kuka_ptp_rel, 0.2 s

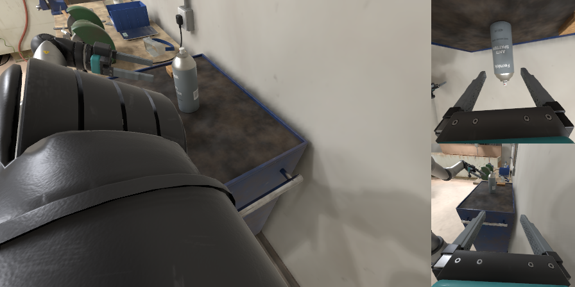R joints 38 20 -2 100 100 -100 138, 401 -45 247, -6 95 -30, 100 5 -4, 80. L joints -35 50 91 54 -73 102 99, 149 627 156, 90 -27 -34, 28 96 0, 80. Torso joints 355. Camera 49 67 442, 33 57 -75, 87 -50 0

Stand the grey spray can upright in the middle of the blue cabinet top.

R: PTP_REL {A1 -0.02, A2 0.00, A3 0.01, A4 0.08, A5 0.01, A6 0.00, A7 0.04}
L: PTP_REL {A1 -1.00, A2 0.63, A3 1.19, A4 -1.20, A5 0.19, A6 0.83, A7 -0.32}
